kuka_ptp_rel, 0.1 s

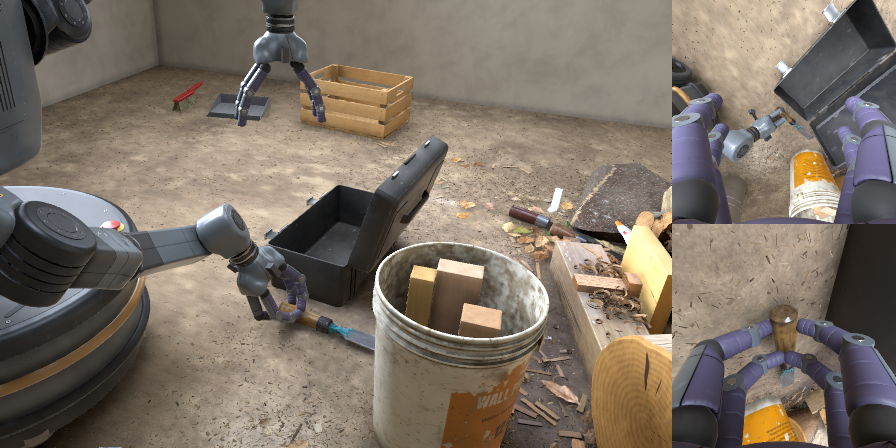R joints 54 -9 -115 72 23 -54 41, 501 326 37, 45 30 -84, 18 89 41, 27, tips 21 -22 174, 22 24 175, -22 8 170, -22 -8 171. L joints 21 134 -40 116 -56 65 29, 404 496 424, 0 0 -100, 83 56 0, 151, tips 22 88 176, 22 -88 176, -22 -88 176, -22 88 176. Torso joints 21. Camera 871 -640 814, -24 85 -47, 95 30 4

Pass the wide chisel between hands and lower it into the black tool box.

R: GRIP(31.1)
R: SET_thumb({thumb_x 0.0, thumb_y -1.3, thumb_z -0.1})
R: SET_index({index_x 0.0, index_y 1.3, index_z 0.2})
R: SET_middle({middle_x 0.0, middle_y 1.8, middle_z 0.2})
R: SET_ring({ring_x 0.0, ring_y -1.7, ring_z 0.2})
